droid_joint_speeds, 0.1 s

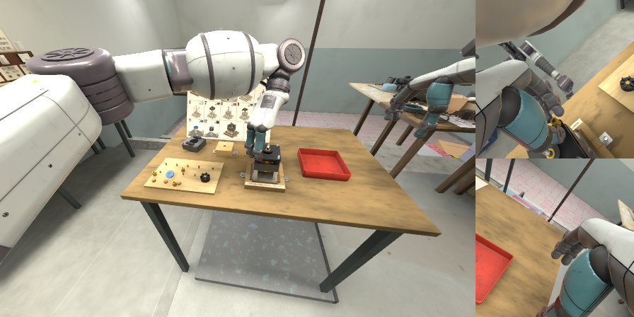R joints -12 105 64 108 83 -70 37, 727 -449 219, -1 0 -100, 100 -5 -1, 90, tips 22 3 153, 34 113 155, 9 113 154. L joints 136 16 -92 82 129 -115 -124, 668 -25 140, 0 1 -100, 95 -30 0, 16, tips 21 -40 153, 34 -76 154, 9 -76 155. Torso joints 277. Base. Head 4 38. Camera 265 6 418, 79 6 -61, 7 -100 0

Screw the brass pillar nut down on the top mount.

[0.01, 0.00, 0.00, 0.00, 0.00, -0.01, 0.01, 0.24, 0.000, 0.000, 0.000, 0.000, 0.000, 0.000, 0.000, 0.000, 0.000, 0.15, 0.17, -0.23, 0.01, 0.41, 0.54, 0.68, 0.86, 0.000, 0.000, 0.000, 0.000, 0.000, 0.000, 0.000, 0.000, 0.000, -0.002, 0.000, 0.000, 0.00, 0.00, 0.00]
